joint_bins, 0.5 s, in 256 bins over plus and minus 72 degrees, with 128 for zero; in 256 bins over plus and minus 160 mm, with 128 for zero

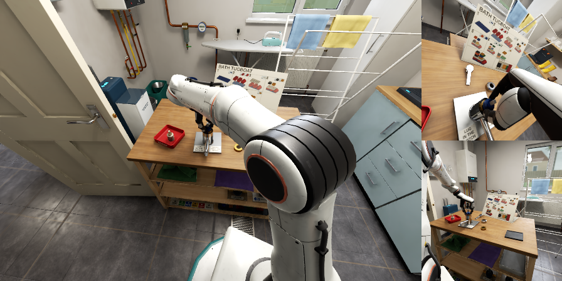R joints -54 22 87 -61 80 71, 523 429 126, -1 2 -100, 91 -42 -1, 15, tips 22 42 176, 22 92 177, 9 64 89, -15 61 79, -31 60 72. Torso joints 432. Base. Camera 13 189 647, 61 27 -74, 40 -92 0

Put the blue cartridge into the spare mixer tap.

128 127 128 128 129 127 51 127 113 130 127 143 130 128 126 134 129 125 132 128 126 130 128 128 128 128
